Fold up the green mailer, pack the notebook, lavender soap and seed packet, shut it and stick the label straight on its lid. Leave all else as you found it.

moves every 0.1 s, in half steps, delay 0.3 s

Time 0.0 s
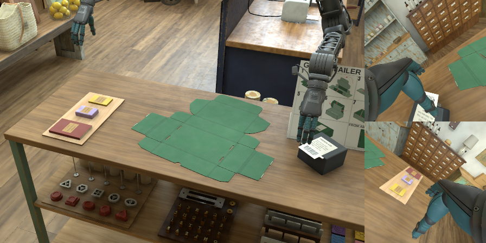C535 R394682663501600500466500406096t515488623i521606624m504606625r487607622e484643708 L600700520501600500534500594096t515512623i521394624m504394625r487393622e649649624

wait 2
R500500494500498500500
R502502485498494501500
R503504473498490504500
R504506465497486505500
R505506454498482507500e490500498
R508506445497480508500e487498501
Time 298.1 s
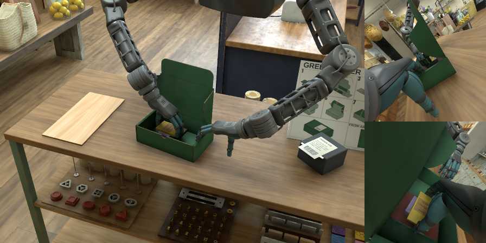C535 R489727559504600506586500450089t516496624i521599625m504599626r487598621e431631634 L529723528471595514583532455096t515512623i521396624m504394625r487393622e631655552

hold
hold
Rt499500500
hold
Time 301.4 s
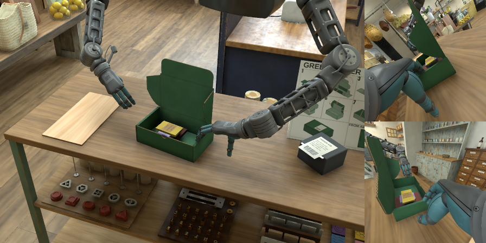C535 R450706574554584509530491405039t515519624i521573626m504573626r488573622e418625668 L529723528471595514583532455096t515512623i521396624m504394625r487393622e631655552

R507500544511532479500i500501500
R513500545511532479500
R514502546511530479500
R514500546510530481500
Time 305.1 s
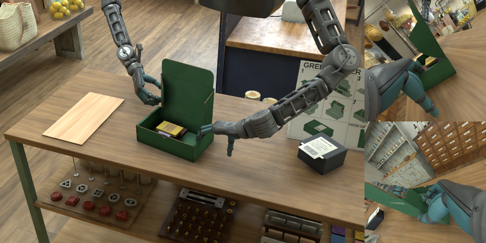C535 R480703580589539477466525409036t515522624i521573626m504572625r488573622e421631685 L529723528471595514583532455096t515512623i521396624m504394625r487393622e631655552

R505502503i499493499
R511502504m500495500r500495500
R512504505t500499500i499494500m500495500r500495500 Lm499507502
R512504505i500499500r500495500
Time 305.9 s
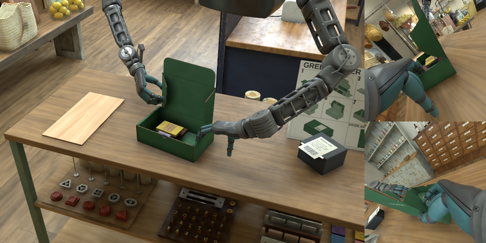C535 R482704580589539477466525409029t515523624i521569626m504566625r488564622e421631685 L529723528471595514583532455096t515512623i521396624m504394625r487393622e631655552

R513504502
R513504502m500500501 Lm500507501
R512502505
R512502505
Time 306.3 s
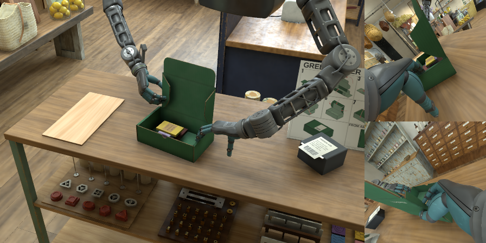C535 R484704581589539477466524409022t515530623i521567625m504566624r488564622e421632685 L529723528471595514583532455096t515512623i521396624m504394625r487393622e631655552

Rm500499500r500499500 Lm500506502
hold
hold
Rt500502500i500498500m500497500
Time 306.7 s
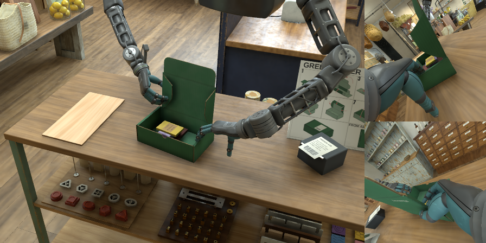C535 R486705581589539477466524409021t516531623i521567625m504567625r488564622e421633685 L528723528471595514583532455096t515512623i521396624m504394625r487393622e631655552

hold
R503502503 L503502503500500500500
Rt500502500i500498500m500497500
Rt500503500i500498500r500499500 Li500510502
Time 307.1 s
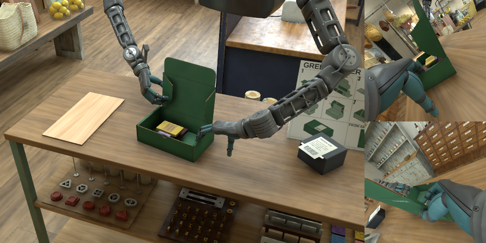C535 R486705581589539477466524409020t516532623i521566625m504566625r488564622e421633685 L529723528471595514583532455096t515512623i521396624m504394625r487393622e631655552

R498500501m500497499 Lm501501500
Rt500504499i500497500m500496499 Li500507502m501500500
Rt500506498i500496499m500495498r500499500 L504512502499500493500m500499499
R500500500501500502500t500507498i500496499r500498499 L507526505497498487500i500506501m500498499
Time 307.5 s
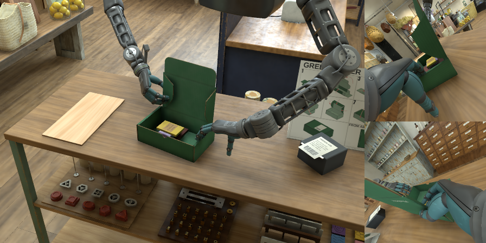C535 R486705581589539477466524409017t516532624i521564625m504565626r488563622e421633685 L528722528469594515582534455096t515512623i521403626m504398627r487393622e632655553

R502498499t500507498i500496499m500495499 L508536506495498483500i500506501
R500498500t501507498i500496499 L509538508i500507501m500499500
Rt501508498i500496499m500496499 Li499510502
Rt502509498i500496499m500496499 Lm499504501
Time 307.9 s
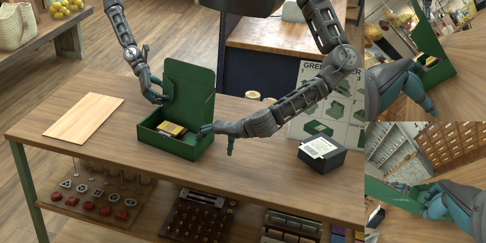C535 R486704581589540477466525409012t515535623i521562624m504563625r488562621e421633685 L529722528472595514584531455096t515512623i521398626m504394625r487393622e631655552

Rt502509497i500495498m500495498 Li499513503
Rt502509497i500494498m501494498 Lm500506501
Rt502510497i500493498 Lm500506502
Rt502511496m501494498r500499500 Lm500506502
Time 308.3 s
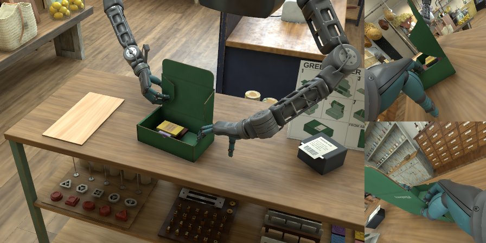C535 R486704581589540477466525409006t515539622i521559624m504561625r488561621e421632684 L530723528472595515584532455096t515512623i521395624m504391624r487393622e631655552

Rt502512496i499493498m500493498 Lm500507502
Rt502514495i499492498
Rt502515494i499491497m500492497r500499500 Lm500508502
Rt503517494i500490497r500498500
Rt503518493m500491496 Li499513503m500508502
Rt503519492i499489496 Lm500509502
Rt503521491i499488495m500489496r500497499
Rt502514494i499492497m501493497r500498499
R497500503t501503499i501498499m500498499r500499500 Lm499509502
R494500502t500499500i501502500m500502500r500502500 Lm499509503
R490498501t500497500i501504500m500504500r500505500 Lm500510503
R489498502t500493500i500507500m500507500r500508500 Li500513503
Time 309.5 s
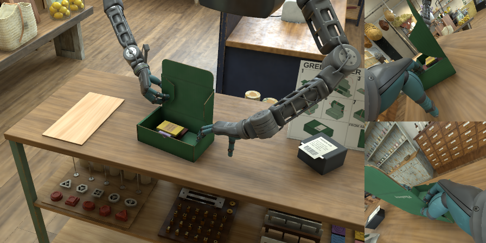C535 R486704580589540477466524409004t515539623i521557624m504559625r487559621e421632685 L529723528472595515583532455096t515512623i521396624m504392625r487393622e631655552

R489498502t500486500i500514500m501511499r500510500
R489500502t501484500i499514500r500509501 Lm500510502
R491500502i499513500m500506500 Lm500510502
R491500502t500496501i499508501
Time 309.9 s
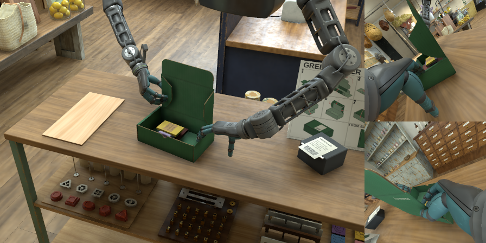C535 R485704580589540477466525409017t515532623i522564625m504565625r487565621e421632684 L529723528472595515583532455096t515512623i521397625m504392625r487393622e631655552

R493498501t500501501i500500501r500501500 Lm500510502
R491500502i500495501 Lm500511502
R491500505t500502500i500494500
R485500508i500495500
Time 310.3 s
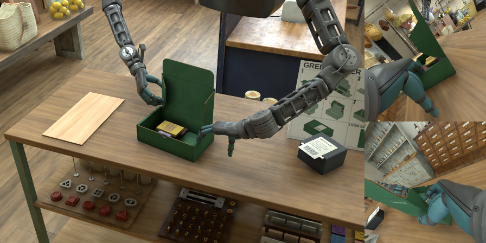C535 R482704580589540477466525409041t515519624i521579625m504572625r487572622e420631684 L529723528472595515583532455096t515512623i521397625m504393625r487393622e631655552

R478500514i500496499
R466500522
R454500530
R452500536500498500500i500501500
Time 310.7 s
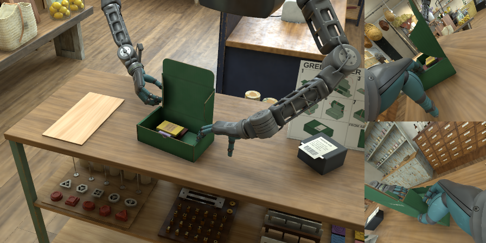C535 R480703580589540477466525409037t515521624i521573626m504572625r487573622e420630685 L529723528472595515583532455096t515512623i521397625m504393625r487393622e631655552

R461496547497496500500
R485488559493494498500
R518480572489488496500
R545476575486484496500 Li499512503
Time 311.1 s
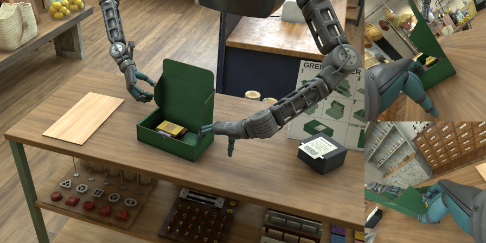C535 R471703586589540478466524409035t515521624i521571625m504572625r487573622e420627690 L529723528472595515583532455096t515512623i521397625m504393625r487393622e631655552

R559472568486482496500
R566470551486484496500 Li499511503
R569470527489486496500 Lm499511501
R575470504493486495500
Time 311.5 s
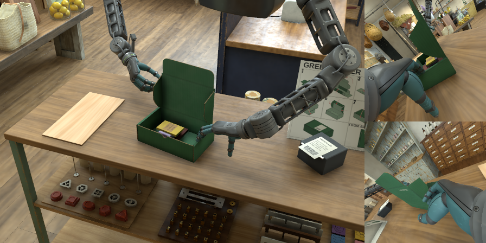C535 R476698600592536482475516405036t515521624i521572625m504572625r487573622e422623700 L529723528471595515583532455096t515512623i521397625m504393625r487393622e631655552

R581468480496488495500 Lm500511501
R583468462497490497500
R585468452499490498500
R575472455499492498500
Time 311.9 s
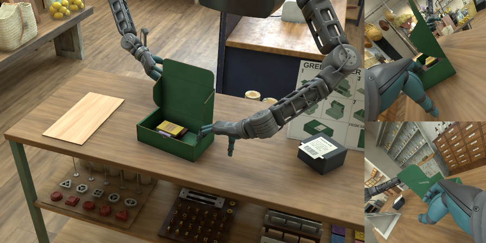C535 R492691604594532490486510402036t515521624i521572625m504572625r487573622e423623703 L529723528472595515583532455096t515512623i520397625m503393625r487393622e631655552

R543484476
Lm500512502
Li500512502
Li500511502
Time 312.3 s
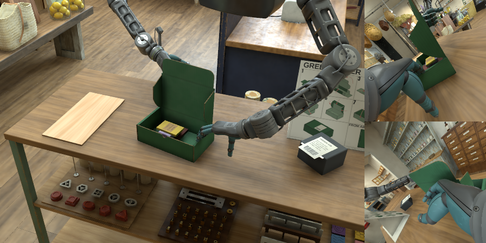C535 R509685595595531495492508401036t515521624i521572625m504572625r487573622e421629691 L529723528472595515583532455096t515512623i521397625m504393625r487393622e631655552

hold
R500500503t500497500i500503500m500503500r500503500 Li500512503
R499490480500502506500t500485500i500515500m500515500r500513500
R498478449498506515500t500473500i500527500m500523500r500524500
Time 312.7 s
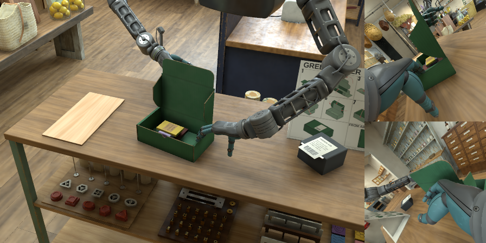C535 R509685595595531495492509401036t515521624i521572625m504572625r487573622e421630690 L529723528472595515583532455096t515512623i521397625m504394625r487393622e631655552

R498472428497514521500t500473500i500527500m500529500r500526501
R499474426498520523500t500481499m500521500r500521499
R499482429501524526500t500490498m500516499r500512499
R496488432502524527500i500504499m501510498
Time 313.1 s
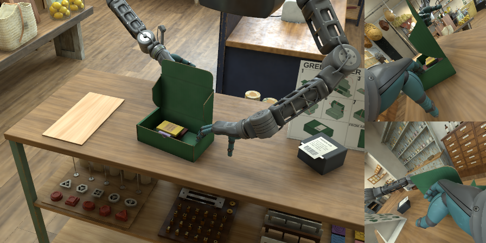C535 R509682587592538492488507401073t515503625i521592626m504590626r487590622e420628685 L529723528472595515583532455096t515512623i521397625m504393625r487393622e631655552

R495494433505524527500m501507498
R493502432505524527500m501500500r500503499 Lm501512503
R492508430507524529500m500496501e515466405
R493514432507522529500r500504499e525470401
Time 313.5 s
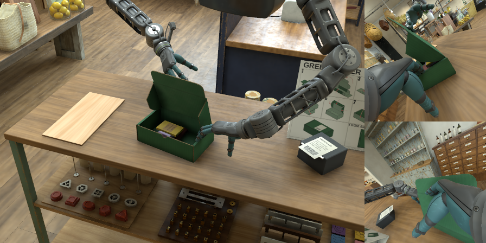C535 R508679571581554477471504404096t515489623i521605625m504610625r487604622e417620668 L529723528472595515583532455096t515512623i521397625m504393625r487393622e631655552

R492520433508520527500r500505499e531470404 L507516508495502486500
R489526435512516526500 L507490505495506488500i500511502m500512502
R487530437520510523500r499505499 L524476509496508493500
R488536441526504520500 L549468516497504500500
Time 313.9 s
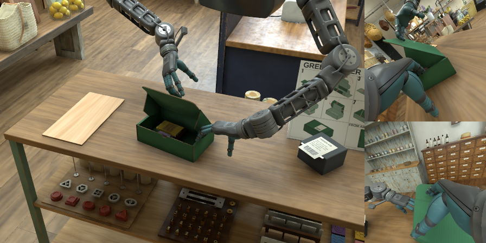C535 R506682555563571468455501411096t515488623i521606624m504607625r488605622e420613647 L529722528472595515583532455096t515512623i521398625m504394626r487393622e631655552

R485542449528500520500 L560472535490500501500i500492499m500494499
R481552460528498520500e556458430 L557484562479498497500i500487498m500490498e584446520
R478558472528498520500r500501499e551482442 L549494580473498494500i500488497m500490498e579438521
R480562477527498519500r499500499e544508453 L544496584472498495500e568440520
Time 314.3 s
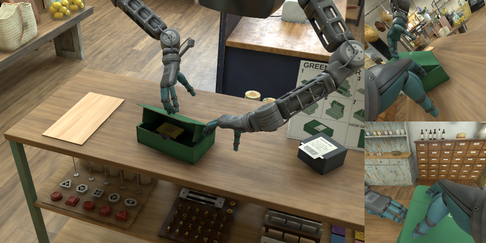C535 R502690542549584477449506414096t515488623i521606624m504607625r487609621e429606629 L536717530473595513582530451091t515512623i521408627m504405628r487393622e637651552

R486564481526496520500e540528460 L524498580475500495500
R491560484524494519500r499499500e535542470 L501500571480500496500
R494540490517496514500e522536483 L466504559489500499500
R497518497r500499501 L437508550
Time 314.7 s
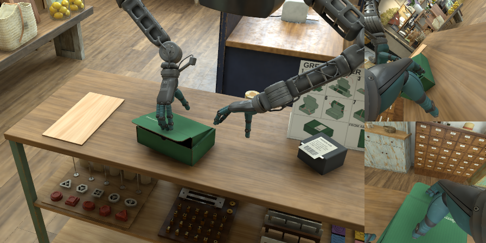C535 R498703537536593497449516415096t515488623i521606624m504607625r488609621e440602616 L546715546477597494584517448096t515512623i521398625m504394626r487393622e654639557

Rm499500500r501499501 L420510546
L416510541
Rr500499500 L441506527499500498500
Rr500499500 L475502511
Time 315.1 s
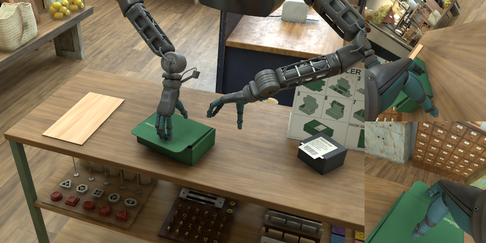C535 R497710535528596507450521416096t515488623i521606624m505606625r487608621e445608611 L538716558477596486584512447096t516512623i521398625m504394625r487393622e653641558

hold
hold
hold
hold
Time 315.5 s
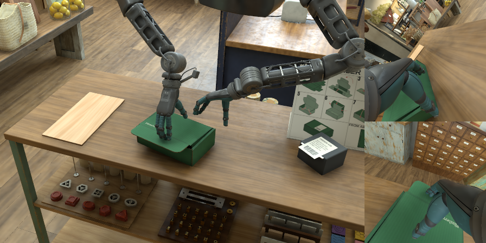C535 R497710535528596507450520416096t515488623i521606624m504606625r487607621e445608612 L528717563478596486584511447096t516512623i521398625m504394625r487393622e644651558

hold
R500502497 L500500497
hold
Rm500501500 L500500497
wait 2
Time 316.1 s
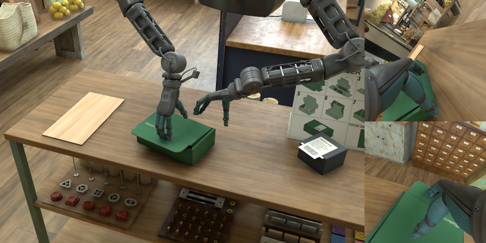C535 R497710535528596507450520416096t515488623i521606624m504606625r488607621e445608611 L528717563478596486584511447096t516512623i521398625m504394625r487393622e644651558

hold
hold
Rm501502499
hold
hold
Rm500501500
hold
hold
hold
hold
Rm500500501
hold
hold
hold
Rm499500500
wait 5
Rm500500499
hold
hold
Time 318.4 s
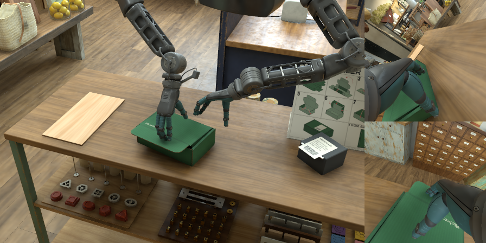C535 R497710535528596507450520416096t515488623i521606624m504607625r488607621e445609611 L528717562478596486584511447096t516512623i521398625m504394625r487393622e644651558

hold
hold
hold
Rm500499501
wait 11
R498500494500502500500 L500508482500504500500
R495502488500504500500e498514504 L500518463500508500500
R492502485502504499500m499500500e497522505 L499522466
R491502487502504499500e498520504 L499526480500504500500
R492502485500504500500m499501499e501518502 L499528493
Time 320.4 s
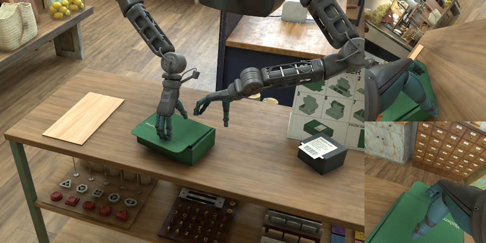C535 R496710535528596506449520416096t515488623i521606624m504606626r488607621e445609611 L528718561478597486583511446096t516512623i521398625m504394625r487393622e643650557

R492504485502504499500m500502499e503520500 L500528497
R491514484510502494500e509530498 L503528500r499503501
R487526488519502489500e514536495 Lr499506502
R487534488525502483500e525538489 Lm499500500r500508503
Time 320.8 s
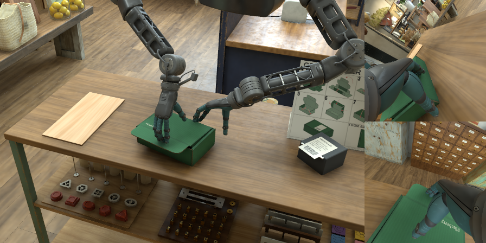C535 R495710531528596506447521418096t515488623i521606624m503605626r488607621e445613612 L527722556476596487581512443096t516512623i521398625m504394625r488391621e641651556

R487540488530500482500 Lr500509504
R488546489530500482500 Lr500511504
R495548497525500483500m500505501 Lr500512505
R502536511516500488500 Lr500513505
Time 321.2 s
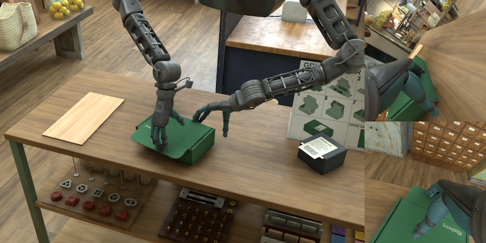C535 R493715528536592517448535422096t515488623i521606624m504604625r488607621e448620611 L527723556473595487581515443096t515512623i521398625m504394625r487387619e642651557

R510520523 Lr500514505
R519502531497500503500 Lr500515505
R524488537490500506500i500496501m500498500e461466513 Lm500499500r500515505
R526476539488500508500i500495502m499496501r500494502 Lr500516505
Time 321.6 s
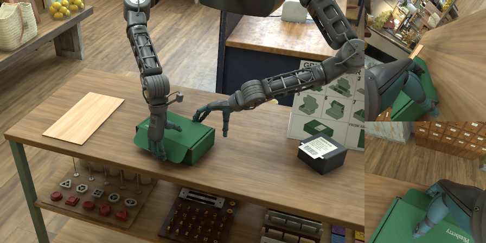C535 R492722527546583532453553430096t515488623i521607624m504609625r488609621e457629608 L527723556473595488580516443096t515512623i521398625m504394625r487388620e642651557

R523468536490500506500i500494502m500495500 Lr500517504
R519464528490500506500m500495500r500494502 Lr500517504
R517462525488500508500i500494502m500495500r500494502 Lr500518504
R518464527488500508500m500496501r500495502 Lr500518504
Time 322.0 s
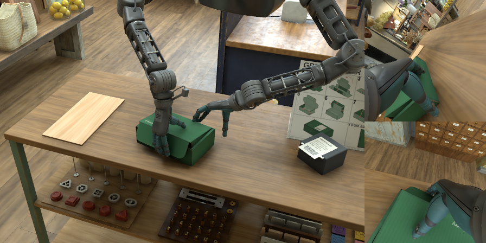C535 R496720532542587526451547426096t515488623i521609623m504610625r488610620e450624611 L527723556472595488580516442096t515512623i521398625m504394626r488389621e642651557

R518470527490500506500m500496501r500495502 Lr500519505
R514482519 Lr499520505
Ri500497501
R504496505500498500500r500497500 Lr499521505
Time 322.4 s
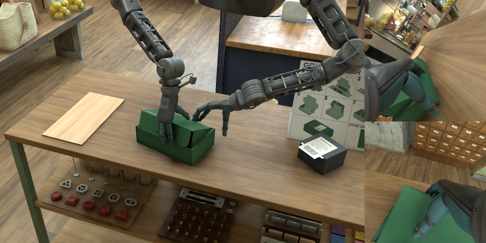C535 R499713537537591518448537423096t515488623i521606624m504607625r488607622e445617613 L527722556471595487580517442096t515512623i521397625m504393626r488389620e642651557

Lr499522505
R503498503r500498500 Lr499523505
Ri500498500
Ri500499500 Lr499524505
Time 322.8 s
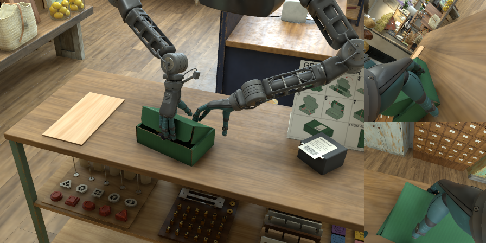C535 R500711539536592516448534422096t515488623i521604625m504606626r487605622e443615614 L527722556470595488580517442096t515512623i521397625m504393626r488390620e643651557

Rm501499500r500499500
Ri500498501 Lr499525506
Ri500496501 Lr499526506
Ri500495501
Ri500494501r500499501 Lr499526505
Ri500493502m500499500
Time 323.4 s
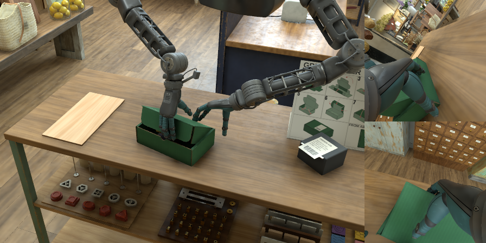C535 R500711539536592517448534422096t515488623i521605624m504606625r487606621e443615614 L527722557470595488579517442096t515512623i521397625m504393626r488391621e642651557

Ri500493502 Lr499526504
Ri500491502
Ri500490502r501500500 Lr499527504
Ri499488503r500501499
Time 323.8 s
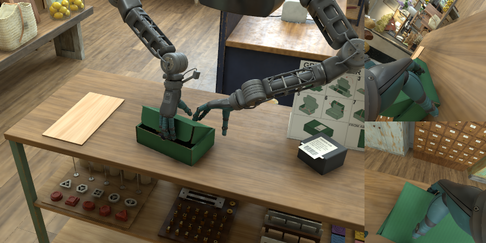C535 R500711539536592517448534422096t515488623i521604624m504606625r487606622e443615614 L527722557470595488579518442096t515512623i521397625m504393626r487391621e643651557

Ri499488503m500501500 Lr500527504
hold
Ri500492502 L508528493500496484500
hold
